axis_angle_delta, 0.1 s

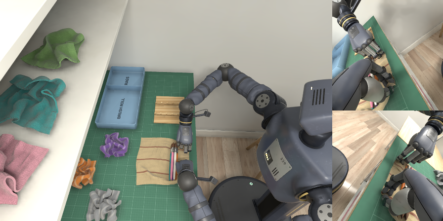R 399 -233 795, 0 2 -100, 17 98 2, 3, tips 16 42 120, 23 60 123, 6 60 122, -10 40 63, -21 39 57. L 427 -80 811, 0 -3 -100, 17 99 -3, 2, tips 15 -39 124, 24 -56 125, 6 -56 125, -10 -41 64, -21 -39 58. Base. Camera 581 355 1840, -8 -62 -78, -99 12 0

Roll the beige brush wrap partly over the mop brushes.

right position: 0.0 0.2 0.0; gripper: 0.0; thumb: 0.0 0.6 -0.3; index: 0.0 -0.5 -0.1; middle: 0.0 -0.4 -0.1; ring: 0.0 0.0 -0.2; little: 0.1 0.1 -0.3
left gripper: 0.2; thumb: 0.0 0.0 0.0; index: 0.0 0.1 0.0; middle: 0.0 0.0 0.0; ring: 0.0 0.0 0.0; little: 0.0 0.0 0.0
